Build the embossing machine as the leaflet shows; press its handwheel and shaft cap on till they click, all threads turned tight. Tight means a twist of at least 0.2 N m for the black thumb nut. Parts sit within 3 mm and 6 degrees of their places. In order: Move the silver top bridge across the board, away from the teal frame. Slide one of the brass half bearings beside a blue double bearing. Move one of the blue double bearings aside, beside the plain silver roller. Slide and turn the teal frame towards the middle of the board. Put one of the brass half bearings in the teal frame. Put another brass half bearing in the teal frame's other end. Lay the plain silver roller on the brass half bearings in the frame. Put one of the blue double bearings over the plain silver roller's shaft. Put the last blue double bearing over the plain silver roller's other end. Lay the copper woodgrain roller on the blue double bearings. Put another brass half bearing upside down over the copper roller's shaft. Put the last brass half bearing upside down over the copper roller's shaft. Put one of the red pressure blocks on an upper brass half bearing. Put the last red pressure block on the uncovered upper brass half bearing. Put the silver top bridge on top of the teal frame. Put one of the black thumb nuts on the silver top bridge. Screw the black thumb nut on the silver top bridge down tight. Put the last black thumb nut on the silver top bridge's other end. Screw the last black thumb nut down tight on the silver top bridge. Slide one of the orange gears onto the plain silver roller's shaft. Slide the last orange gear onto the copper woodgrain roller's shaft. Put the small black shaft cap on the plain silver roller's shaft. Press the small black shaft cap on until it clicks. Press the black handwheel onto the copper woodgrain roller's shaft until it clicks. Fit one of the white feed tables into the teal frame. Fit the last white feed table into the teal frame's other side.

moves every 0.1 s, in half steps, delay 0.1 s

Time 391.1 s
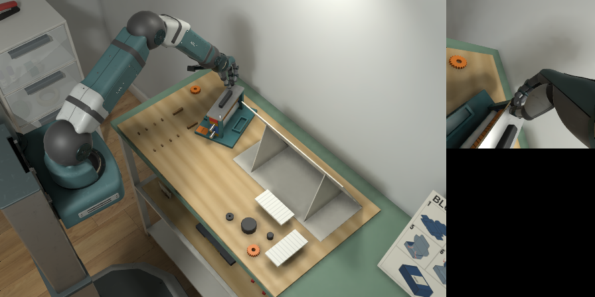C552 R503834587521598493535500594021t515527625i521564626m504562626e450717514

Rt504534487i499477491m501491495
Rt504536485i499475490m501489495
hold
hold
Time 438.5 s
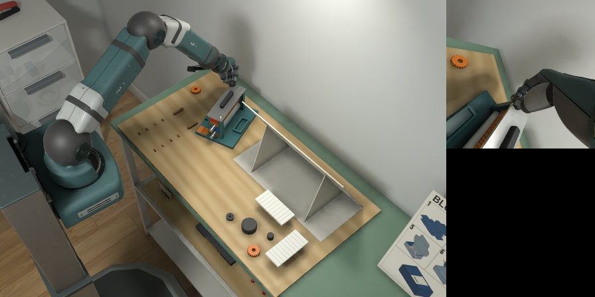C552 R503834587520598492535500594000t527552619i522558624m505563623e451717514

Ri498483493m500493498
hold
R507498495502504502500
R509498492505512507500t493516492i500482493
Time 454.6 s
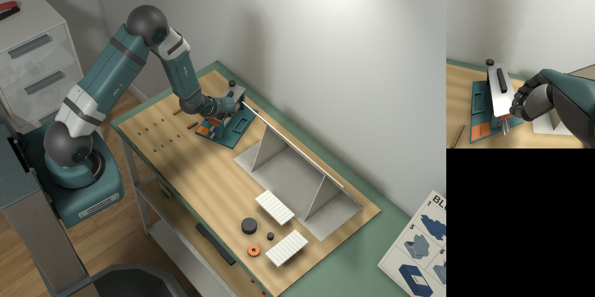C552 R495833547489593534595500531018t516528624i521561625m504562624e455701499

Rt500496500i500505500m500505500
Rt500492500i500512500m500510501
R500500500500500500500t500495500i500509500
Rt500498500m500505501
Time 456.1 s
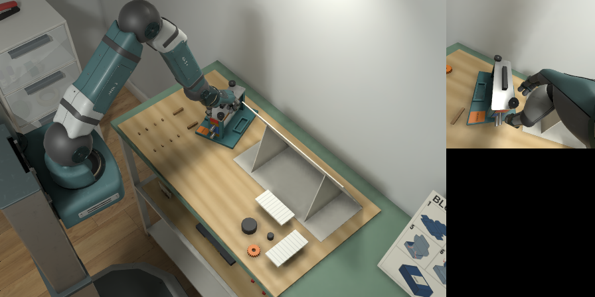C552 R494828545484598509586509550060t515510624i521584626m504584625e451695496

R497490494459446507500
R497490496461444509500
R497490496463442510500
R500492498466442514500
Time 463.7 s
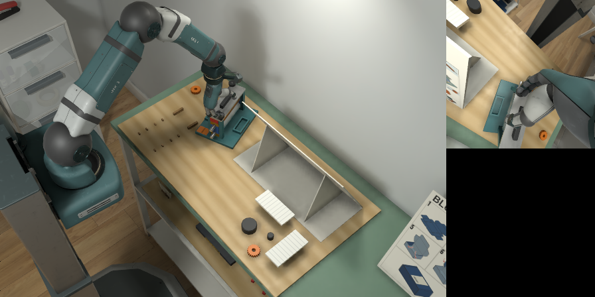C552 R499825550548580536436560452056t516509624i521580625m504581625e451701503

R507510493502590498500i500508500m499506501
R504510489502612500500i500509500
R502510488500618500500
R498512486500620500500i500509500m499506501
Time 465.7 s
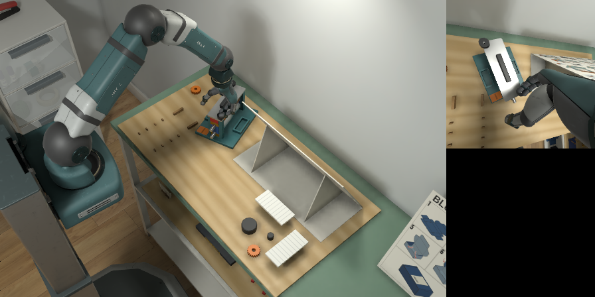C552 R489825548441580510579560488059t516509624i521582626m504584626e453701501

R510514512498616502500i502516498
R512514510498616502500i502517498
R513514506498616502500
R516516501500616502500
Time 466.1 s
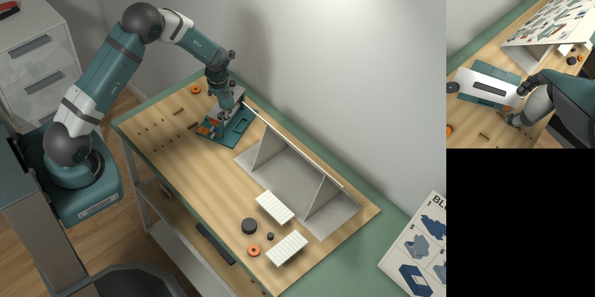C552 R492825552467580551545560434060t516509624i521584625m504585625e452700501

R516516499500616502500
R515516495500614502500
R513514494500606502500m500507501
R507504495500570500500
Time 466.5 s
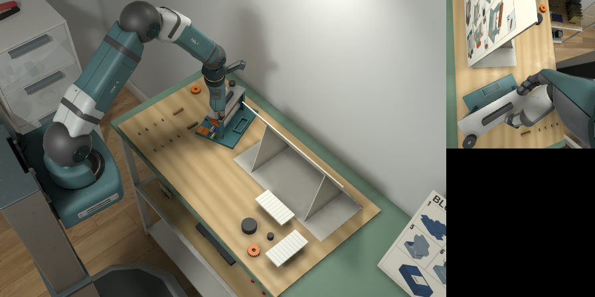C552 R497825553514580559482561423061t516509624i521584625m504586625e451700502

R504496497500528500500m500506501
R499496496m500504501
R497500496500494500500i501510499m500501500
R493502497498456500500i501508499m500499500
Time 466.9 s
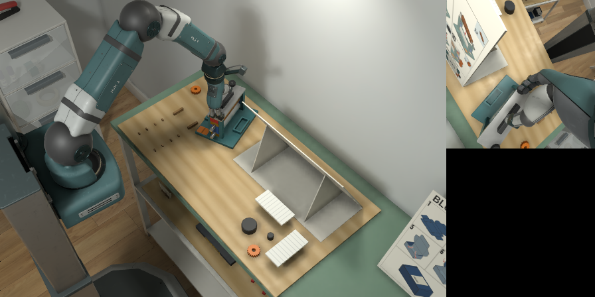C552 R499824553531579552459561432066t516509624i522590625m504590626e450700502

R490502500498414500500i500506499m500497499
R486502502500392500500i500503499m500495499
R486504502500388500500i500501500m500495499
R488504500500386500500i500499501m500497500
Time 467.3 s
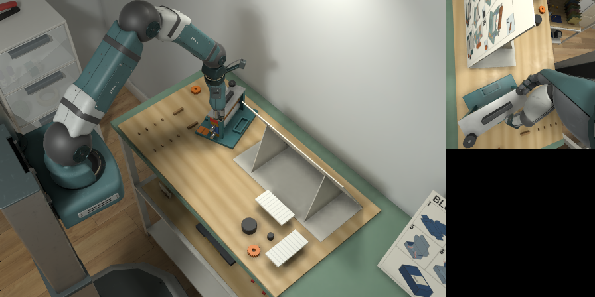C552 R495824553502580560497560420066t515509624i521593625m504587625e451699501

R488504498500386500500i500497501
R487504496500386500500i501496501
R488504492502384500500i501494500
R490504489502384500500i500494500
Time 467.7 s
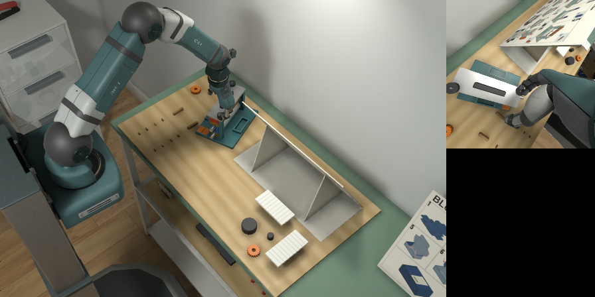C552 R491824552457580542556560443064t515509624i521592625m504585625e452700500

R494502487500386500500i500495500
R495500485500386500500
R499498484500384500500i500499500
R501500484500384500500
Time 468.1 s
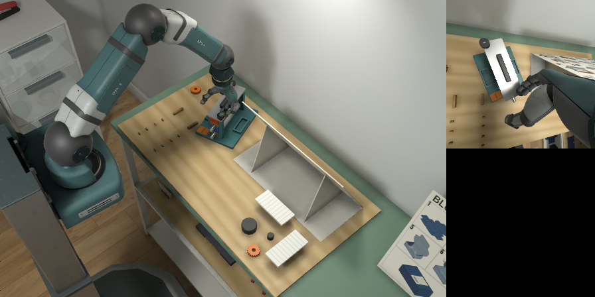C552 R488824547440580497580560504061t515509624i522585625m504585625e453701501

R506500485500382500500
R508500487500382500500
R511500490500382500500
R513500492500382500500
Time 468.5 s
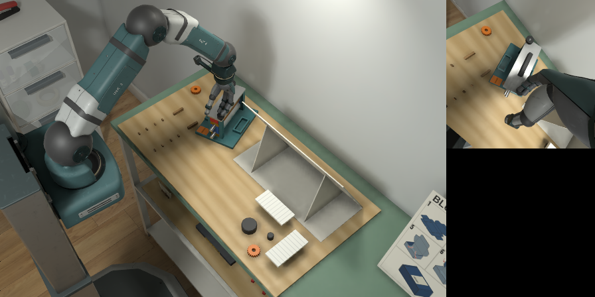C552 R490824543463580453549560563060t515509624i522585625m504585625e454703502

R515500493500380500500
R516500497500380500500
R516500501500380500500
R515500504500380500500
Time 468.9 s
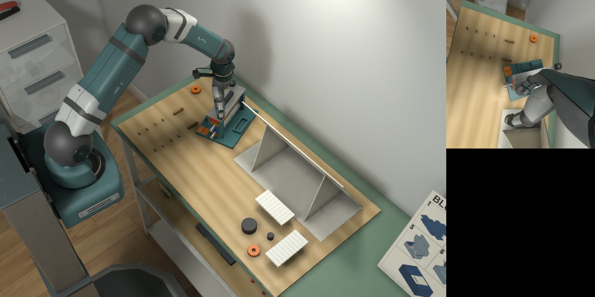C552 R495824541512580441485560578060t515509624i522585625m504585625e453704503

R513500506500382500500
R512500510500382500500
R510500512500382500500
R506500513500382500500
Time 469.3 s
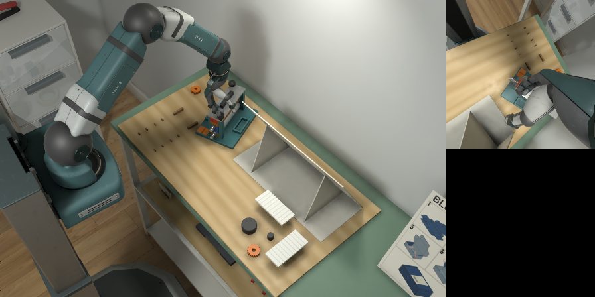C552 R500824543553580471430560539060t515509624i522585625m504585625e452703504

R502500514500384500500
R498500514500384500500
R498500514500392500500
R497502509500430500500
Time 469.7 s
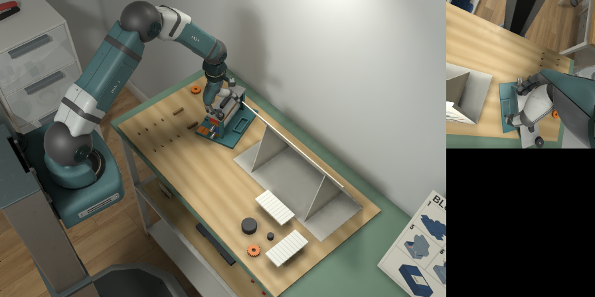C552 R501824548557580520425560474060t515509624i522585625m504585625e450701503

R499504504
R500512502500496500500
R500516500
R502514500
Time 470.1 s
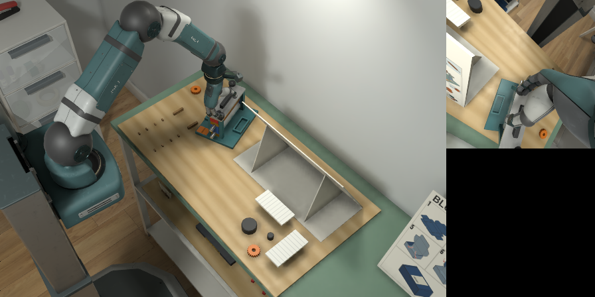C552 R500825550548580536436560452059t515509624i521583625m504584625e451701503

hold
Ri500505500
Rm500504500
R504510501502508500500i499506501m500505501
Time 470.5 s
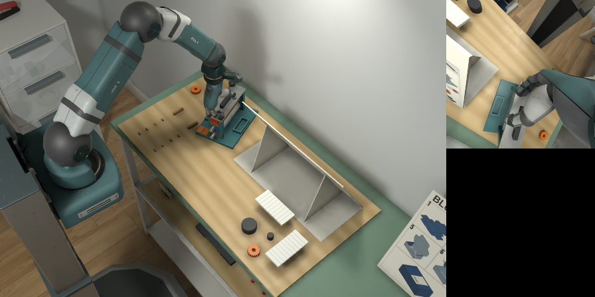C552 R499825550548580536436560451057t515509624i521581625m504582625e451701503

R506510497502548500500i499507501
R507510491502590498500m500505501
R504510487502612498500i500509500m500505501
R502512486500618500500
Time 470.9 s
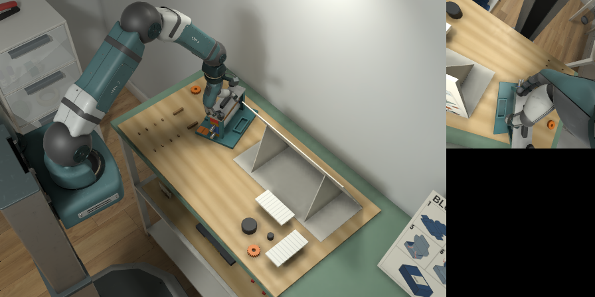C552 R500825548557580519424560474057t516509624i521581626m504583625e451702504

R498512486500620500500i500510499m499505501
R496512487502620500500
R492512489502620498500i500511500m499506502
R490512491500622500500i500511500
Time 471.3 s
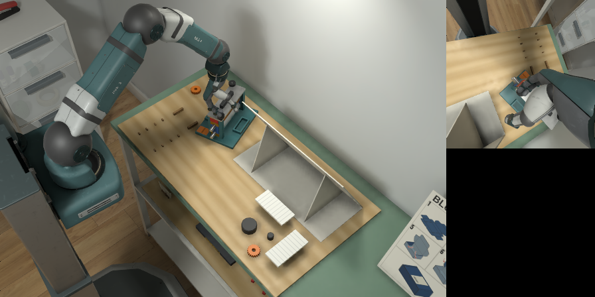C552 R499825543552580470430560539058t516509624i521581625m504583625e452704504

R489512494500622500500i500512500m499507502
R487512496500624500500
R486512498500622500500i501513499m499508501
R486512502500622500500i501514499
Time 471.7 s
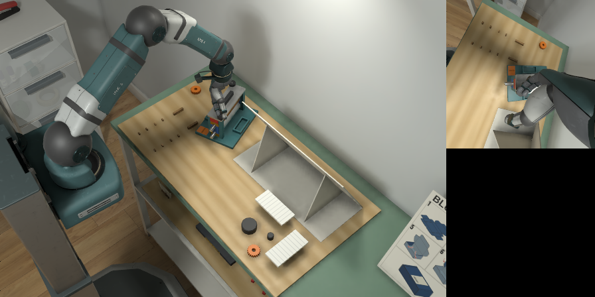C552 R495825541512580441485560578058t516509624i521581625m504582625e454705504

R487512506500622500500m499509501
R489512508500622502500i501514499
R492512512498620502500i501515499
R494512513498620502500m500510501
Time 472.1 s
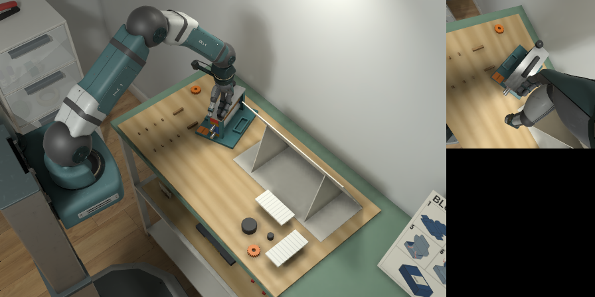C552 R490825543463581453550559563058t516509624i521582625m504583625e454704502

R496512515498620502500i501515500
R498512514498620502500i501516500
R503512516498618502500m500510501
R507514515498616502500i501516499
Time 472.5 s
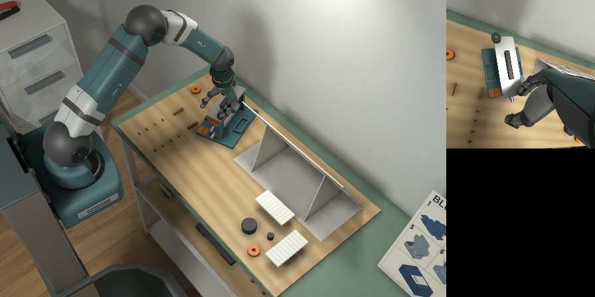C552 R488825547440580498580560504059t516509624i521583626m504584626e454702501

R508514513498616502500
R512514512498618502500i501517498
R513514508498616502500
R515514506500616502500
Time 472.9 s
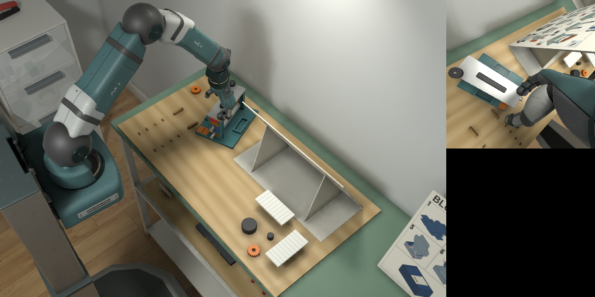C552 R491825552458580543557560444059t516509624i521583626m504585626e452700501

R514516502500616502500
R516516499500614502500m500508500
R515516495498614502500i502516498
R513514494500608502500
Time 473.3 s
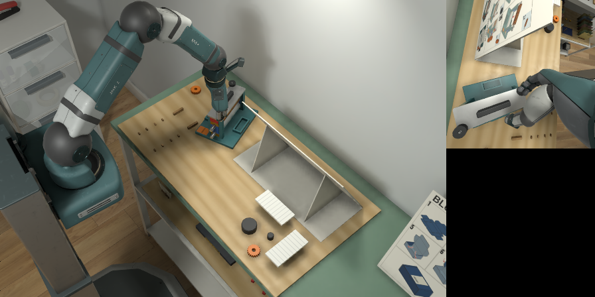C552 R495825553502580561498561421060t516509624i521584626m504585625e451700502

R507506495500570500500
R503496495500528500500
R499496496m500505501
R497500496500494500500i501510499m500500501
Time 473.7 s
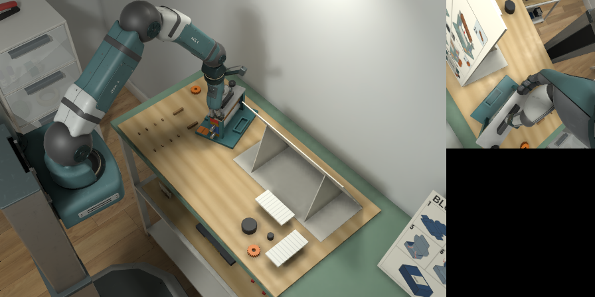C552 R499824552531580552459560432065t516509624i522590625m504590625e450700502

R494504501500456500500i500505500m500494500
R490504504500414500500i500503500m500493499
R488504502500392500500i500501500
R488504502500386500500i500499500
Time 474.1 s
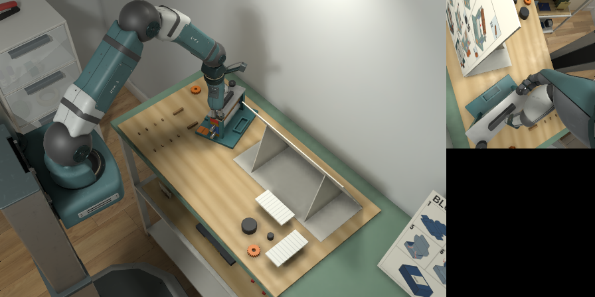C552 R496824553514580558481560422066t515509624i521594625m504587626e450699502

R488504500502386500500i500497500m500499500
R488504498502386500500i500495500
R487504496502386500500i501494501
R488502492500386500500i500494500
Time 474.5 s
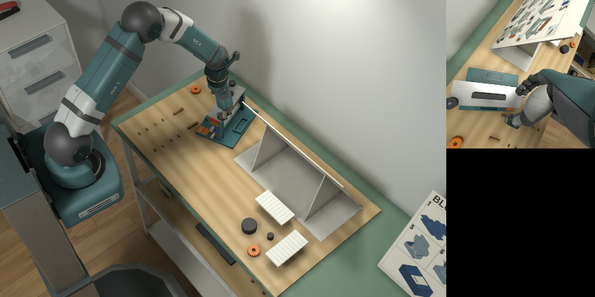C552 R492824552467580550544560433064t515509624i521591625m504585625e452699500

R490500488500386500500i500496500
R493500485500386500500
R498500486500386500500i500499500
R500500486500384500500
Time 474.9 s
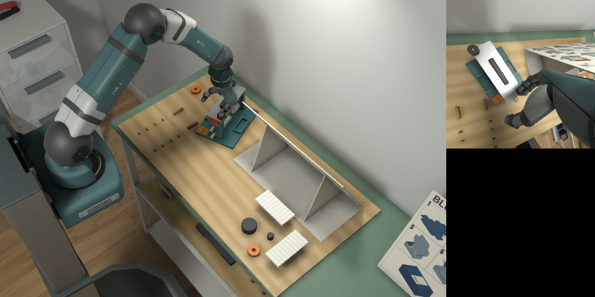C552 R489824548440580509579560487061t515509624i521585625m504585625e453701500

R501500484500382500500
R504500485500382500500
R508500487500384500500
R510500488500382500500
